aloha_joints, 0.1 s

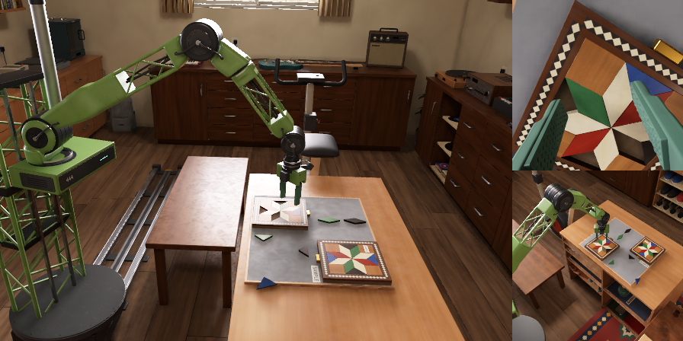R joints -13 56 87 0 37 -47, 952 199 55, 0 0 -100, 86 -51 0, 64. Torso joints 686. Base. Camera 1243 -1199 831, -27 87 -42, 95 30 2
[-0.219, 0.978, 1.512, 0.006, 0.652, -0.818, 0.62, 0.686, 0.000, 0.000, 0.000]

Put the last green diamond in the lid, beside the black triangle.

[-0.219, 0.979, 1.507, 0.007, 0.655, -0.810, 0.42, 0.687, 0.000, 0.000, 0.000]
